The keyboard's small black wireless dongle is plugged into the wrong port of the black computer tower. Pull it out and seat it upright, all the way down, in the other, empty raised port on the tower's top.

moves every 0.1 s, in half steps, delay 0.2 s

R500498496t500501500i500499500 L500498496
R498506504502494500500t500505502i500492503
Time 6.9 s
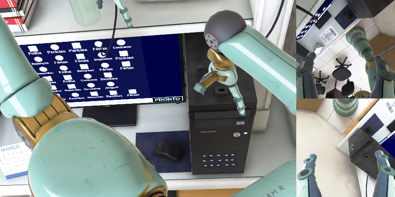C552 R519651359500600500430500572083t500451596i500549597e554618307 L467632406500600500570500428083t500550596i500451597e407598387

R495518518506486500500t500522504i500467503
R492530531510478499500t500504499i500497499
R489540543514472497500t500499498i500503497
R488544547516468497500t500494497i500509496
R488546547516466497500t500501499i500502498
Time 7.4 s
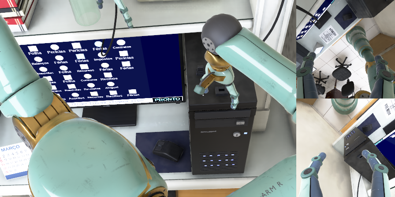C552 R518656365500600505422497562061t500462598i500534600e554621310 L467632406500600500570500428083t500550596i500451597e408598387

R488546547514466495500t500504499i500498499
R490544549514468495500t500506500i500496500
R488544549517468493500t500505500i500495500
R488546547517468491500i500495500
R488546547515468491500i500495500
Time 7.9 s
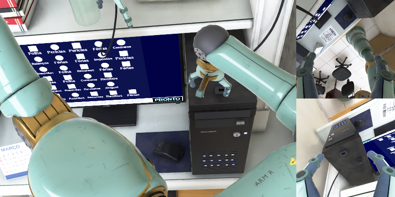C552 R515669380500598519406494534062t500463597i500537597e551629319 L467632406500600500570500428083t500550596i500451597e407598387

R490544547515468491500t500501500i500496500
R491538541515472493500t500502500
R492530529511480493500t500503500e487512517
R495516516506488494500t500502500i500497500
Rt500512499i500480497
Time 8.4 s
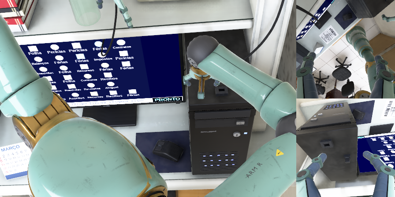C552 R512680393500595532400498505053t500466597i500531597e548637326 L467632406500600500570500428083t500550596i500451597e407598387

R500500496t500501500i500498500
Rt500499500i500505500
hold
hold
hold
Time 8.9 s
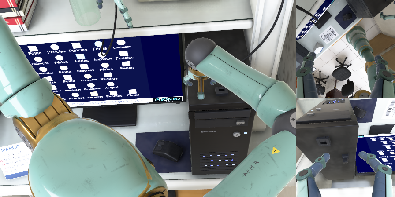C552 R512682395501594534400500502045t500470597i500527597e546638327 L467632406500600500570500428083t500550596i500451597e408598386

R498496494
R499496492
hold
hold
hold
R502506520t500504500i500494500
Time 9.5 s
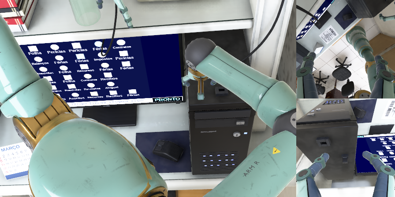C552 R512682395501594534400500502050t500470597i500530597e547638327 L467632406500600500570500428083t500550596i500451597e408598386

R504514546t500511499i500484498
R505518565t500508499i500489499
R507520571t500499500i500502500
R506520559
R505518542t500497501i500505501
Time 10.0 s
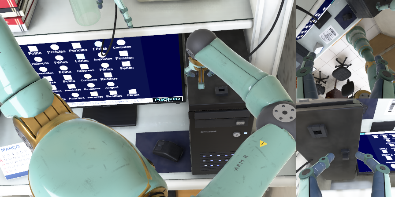C552 R513685406501594534400500502030t500478596i500519596e541640333 L467632406500600500570500428083t500550596i500451597e408598386

R504520528
R501522518t500501500
R501524512
R499524508
R500514504
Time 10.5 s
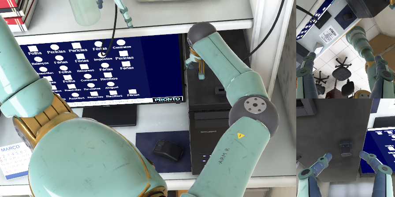C552 R514691417501594534400500502040t500474597i500525597e531645341 L467632406500600500570500428083t500550596i500451597e408598386

R500504498
hold
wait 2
Rt500505500i500495500
hold
Rt500505500i500495500
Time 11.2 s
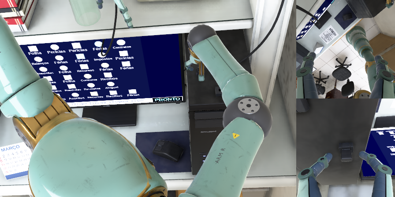C552 R514694418501594534400500502039t500475597i500525597e529648342 L467632406500600500570500428083t500550596i500451597e408598386

Rt500506500i500495500
Rt500505500i500495500
Rt500506500i500495500
Rt500506500i500495500
Rt500506500i500495500
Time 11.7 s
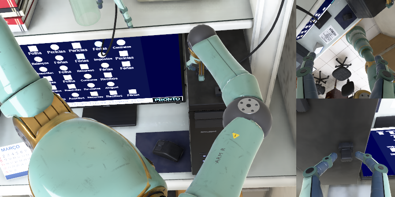C552 R514694418501594534400500502024t500483597i500518597e529648342 L467632406500600500570500428083t500550596i500451597e408598386

Rt500506500i500495500
Rt500506500i500495500
Rt500507497i500489496
Rt500513493i500479489
R498496496t500518488i500471482
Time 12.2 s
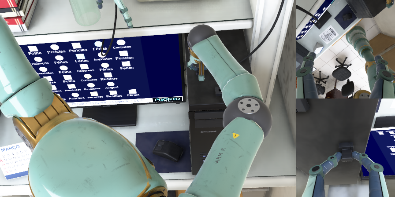C552 R514694418501594534400500502013t500490597i500514598e529648342 L467632406500600500570500428083t500550596i500451597e408598386

R498486496i500473483
R501476492t500519489i500473483
R507472485
R516470473t500518490
R530480454e546482469
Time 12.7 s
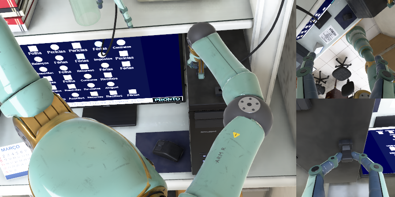C552 R514693418501594534400500502010t500491596i500512597e529646342 L467632406500600500570500428083t500550596i500451597e408598386

R541492439
R543498435
R537502443
R523508460
R512516477
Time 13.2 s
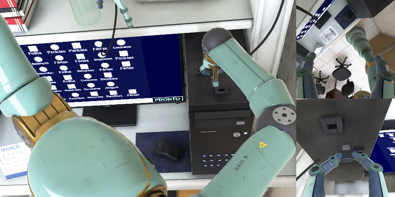C552 R523688406501594534400500502010t500491596i500512597e543643331 L468632406500600500570500428083t500550596i500451597e408598387

R505512488
hold
hold
hold
R500500496
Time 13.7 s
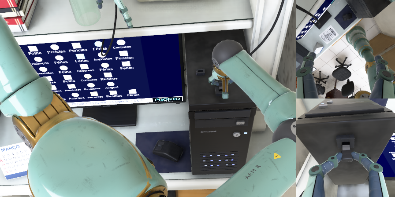C552 R526691401501594534400500502010t500491596i500512597e547644327 L467632406500600500570500428083t500550596i500451597e407598387

R500502496
R500504496
R500508496
R500512496
R500512496
R500510496
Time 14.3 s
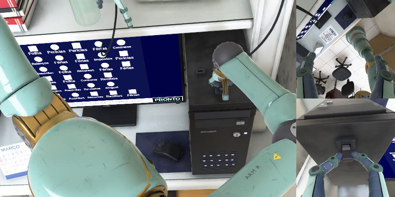C552 R526693401501594534400500502010t500491596i500512597e547645327 L467632406500600500570500428083t500550596i500451597e407598387

R500510496
hold
hold
Rt500514493i500478489
R498502496t500505498i500492497
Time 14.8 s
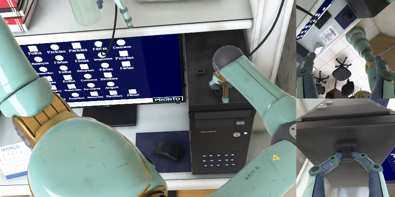C552 R527695401501594534400500502010t500491596i500512596e547647327 L467632406500600500570500428083t500550596i500451597e407598387

Rt500499500i500501500
Rt500497500i500503500
Rt500496500i500505500
Rt500491500i500507500
Rt500493500i500505500
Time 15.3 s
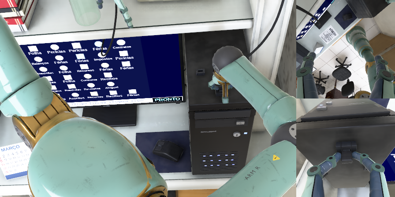C552 R526695401501594534400500502016t500488596i500514597e547647327 L467632406500600500570500428083t500550596i500451597e407598387

Ri500502500
R500494494t500494500i500505500
R500482494t500491500i500508500
R501466490
R499458484i500505500
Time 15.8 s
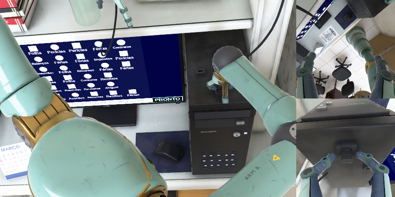C552 R526695401501594534400500502032t500478596i500521597e547647327 L467632406500600500570500428083t500550596i500451597e407598387

R498452480
R500446472e513466483 Le504502502
R499440466e516460475
R498448468
R500460476
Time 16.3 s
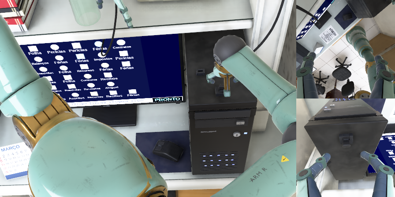C552 R526682396501594534400500502044t500472596i500527597e550640323 L467632406500600500570500428083t500550596i500451597e407598387

R501478488
R500494494
hold
hold
hold
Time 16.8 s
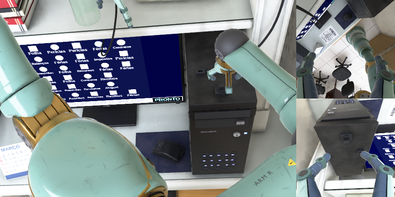C552 R526675393501594534400500502045t500472596i500527597e552635320 L467632406500600500570500428083t500550596i500451597e407598387

hold
hold
hold
hold
hold
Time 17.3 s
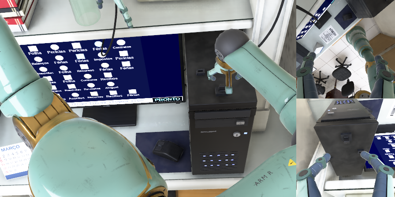C552 R526675392501594534400500502045t500472596i500527597e552635320 L467632406500600500570500428083t500550596i500451597e407598387

hold
hold
hold
hold
hold
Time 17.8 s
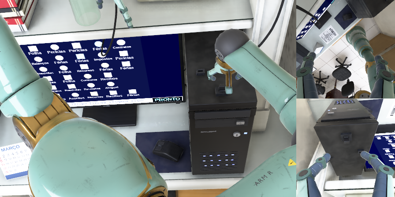C552 R526675392501594534400500502045t500472596i500527597e552635320 L467632406500600500570500428083t500550596i500451597e407598387

done
